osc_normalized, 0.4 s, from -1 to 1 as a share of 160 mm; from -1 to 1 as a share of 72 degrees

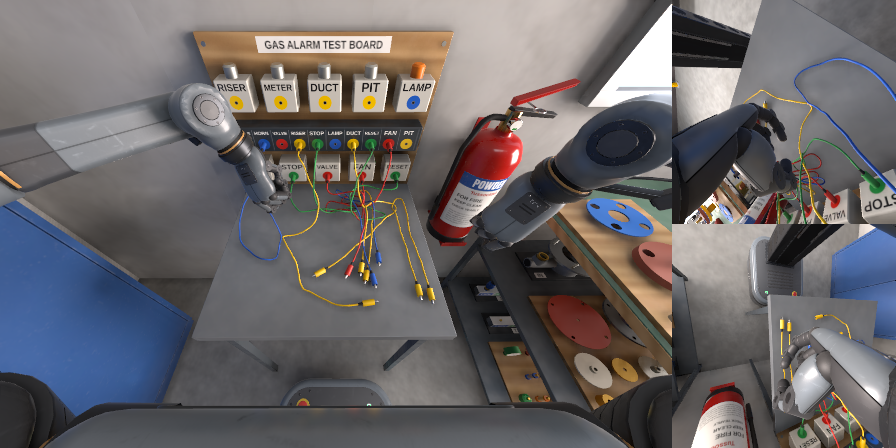R 407 -307 955, 63 -29 -72, -44 63 -64, 6, tips 17 30 108, 25 63 109, 6 44 75, -13 40 67. L 538 126 929, 63 -45 -63, 75 13 65, 15, tips 17 -25 108, 26 -68 109, 6 -44 74, -13 -41 67. Base. Head 0 50. Camera 127 0 1281, 65 0 -76, 0 -100 0

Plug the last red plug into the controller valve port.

[0.000, 0.000, 0.000, 0.000, 0.000, 0.000, 0.87, 0.000, 0.000, 0.000, 0.000, 0.000, 0.000, 0.000, 0.000, 0.000, 0.000, 0.000, 0.000, -0.230, -0.293, -0.162, -0.083, 0.297, 0.311, 0.69, 0.000, 0.000, 0.000, 0.000, 0.000, 0.000, 0.000, 0.000, 0.000, 0.000, 0.000, 0.000, 0.000, 0.000, 0.000, 0.000, 0.000]
